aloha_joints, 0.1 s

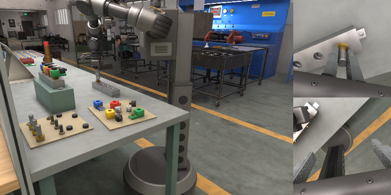R joints 127 34 -85 142 -79 38 -156, 335 -194 1163, 0 0 -100, 0 -100 0, 110. L joints 111 -14 -125 102 -47 12 -160, 417 -46 925, 0 0 -100, -8 -100 0, 16. Torso joints 760. Base. Camera 269 1306 1253, -12 -94 -33, -99 13 0
[1.936, -0.251, -2.184, 1.777, -0.818, 0.215, -2.791, 0.15, 2.218, 0.585, -1.488, 2.480, -1.373, 0.670, -2.725, 1.00, 0.760, 0.000, 0.000, 0.000]

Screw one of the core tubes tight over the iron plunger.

[1.889, -0.223, -2.120, 1.771, -0.908, 0.190, -2.320, 0.28, 2.219, 0.584, -1.487, 2.481, -1.372, 0.670, -2.723, 1.00, 0.760, 0.000, 0.000, 0.000]
